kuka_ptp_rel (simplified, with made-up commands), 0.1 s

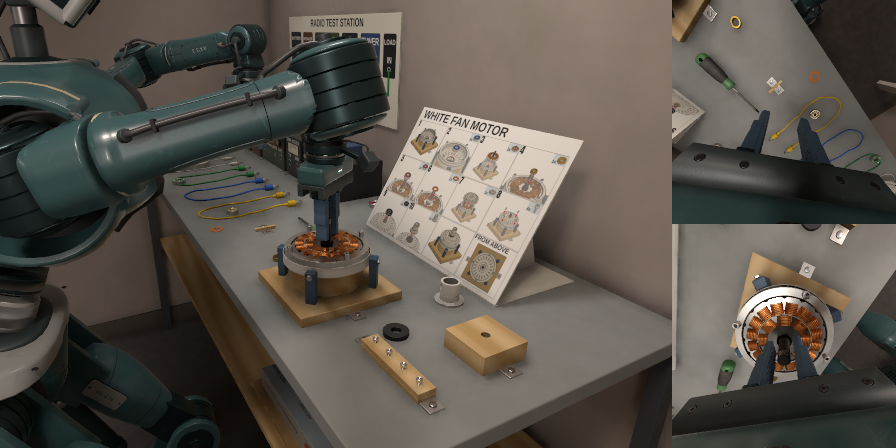R joints 106 15 -104 98 -76 78 -56, 420 -4 115, 1 1 -100, -71 -71 -1, 25. L joints 126 74 -108 120 -73 101 -90, 354 328 203, -1 1 -100, -70 71 2, 40. Torso joints 323. Base. Camera 182 -770 436, 29 88 -36, 95 -32 0

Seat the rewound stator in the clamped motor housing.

R: PTP_REL {A1 0.03, A2 0.00, A3 0.02, A4 0.10, A5 0.00, A6 -0.03, A7 0.10}
R: GRIP(28.1)
L: PTP_REL {A1 0.05, A2 -0.01, A3 0.04, A4 0.07, A5 0.04, A6 0.04, A7 0.09}
